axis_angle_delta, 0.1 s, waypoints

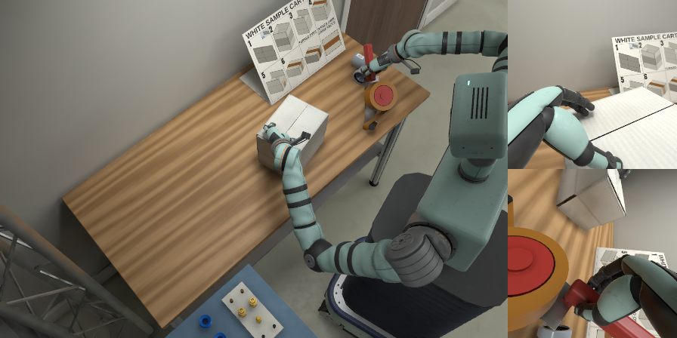R 435 -444 140, 27 -23 -93, 68 74 2, 16, tips 13 24 104, 17 53 105, 3 53 105. L 556 -30 188, -1 -67 -74, -99 9 -8, 72, tips 13 3 104, 18 -81 105, 4 -81 105. Base. Camera 148 694 1419, 29 -40 -87, -84 -54 -4

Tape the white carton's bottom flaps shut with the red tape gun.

right position: 0.7 1.7 1.1; rotation: -0.42 -0.38 0.82 7.9; gripper: 0.1; thumb: 0.2 2.5 -1.0; index: -0.1 -1.4 -0.6; middle: 0.1 -0.9 -0.4
left position: 0.0 0.1 -0.8; rotation: 0.72 -0.69 -0.01 0.8; gripper: 6.8; thumb: -1.4 -0.3 -0.1; index: 0.0 0.0 0.0; middle: -0.2 0.2 0.1
base: 0.0 0.0 0.0
